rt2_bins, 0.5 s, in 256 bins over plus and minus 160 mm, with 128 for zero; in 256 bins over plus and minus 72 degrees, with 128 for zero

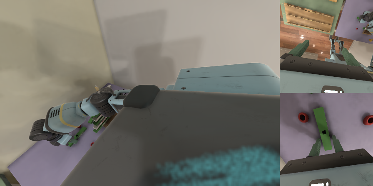R 572 -64 17, 0 -14 -99, -100 -4 0, 38. L 372 344 609, 0 0 -100, 0 -100 0, 110. Base. Head -63 45. Camera 116 -72 622, 32 -63 -71, -89 -46 0

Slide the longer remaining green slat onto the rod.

0 128 128 126 128 128 128 227 128 128 128 128 128 128 0 128 128 128 128 128
